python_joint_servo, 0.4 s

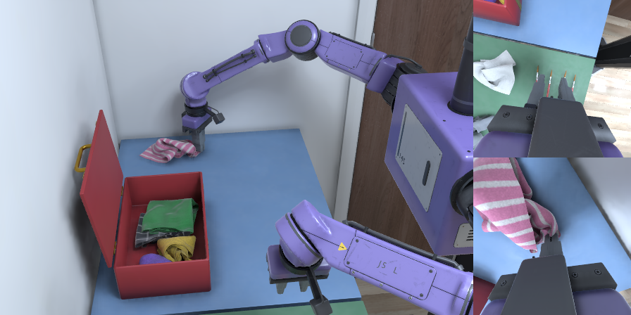R joints 112 40 24 58 -23 -72 47, 593 -471 17, 0 0 -100, -53 -85 0, 2. L joints 142 72 46 118 -32 -89 -25, 430 246 188, 1 -37 -93, -100 -3 0, 30. Torso joints 671. Base. Camera 560 856 890, -5 -82 -57, -100 7 -2
right.servo_j([1.950, 0.699, 0.425, 1.005, -0.405, -1.262, 0.823])
right.gripper.move(0.002)
left.servo_j([2.478, 1.259, 0.800, 2.058, -0.552, -1.558, -0.428])
left.gripper.move(0.030)
torso.move(0.671)
base.move(0.000, 0.000, 0.000)

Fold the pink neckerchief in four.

right.servo_j([2.137, 0.726, 0.370, 1.166, -0.435, -1.304, 0.864])
right.gripper.move(0.003)
left.servo_j([2.477, 1.258, 0.800, 2.057, -0.551, -1.557, -0.429])
